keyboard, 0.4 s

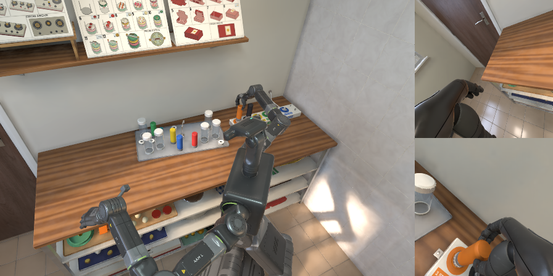R 286 1063 1504, 0 100 -1, -51 0 86, 31, tips 15 22 124, 24 69 126, 6 69 125, -10 42 56, -22 42 51. L -378 954 511, 0 100 0, 95 0 -31, 96, tips 15 12 123, 21 -106 124, 4 -106 125, -13 -107 122, -28 -104 102. Base. Camera 2064, 3 68 74, 100 -4 0

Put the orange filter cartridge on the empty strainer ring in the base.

R> a2 f3 x14
